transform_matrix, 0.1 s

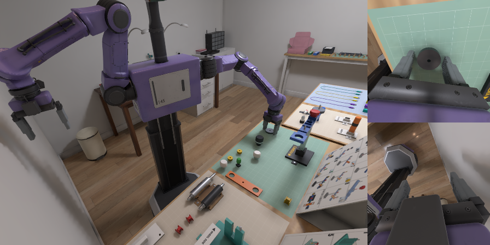R 204 -487 397, 0 0 -100, 0 -100 0, 94. L 297 553 15, 0 -1 -100, 100 0 0, 64. Base. Camera 850 -295 682, -77 36 -53, 48 87 -10
right matrix: 1.000 0.000 0.000 0.204 0.000 -1.000 0.000 -0.487 0.000 0.000 -1.000 0.397; gripper: 0.094
left matrix: 0.000 1.000 0.001 0.297 1.000 0.000 -0.005 0.553 -0.005 0.001 -1.000 0.015; gripper: 0.064
base: 0.000 0.000 0.000

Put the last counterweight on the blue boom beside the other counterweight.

left gripper: 0.024
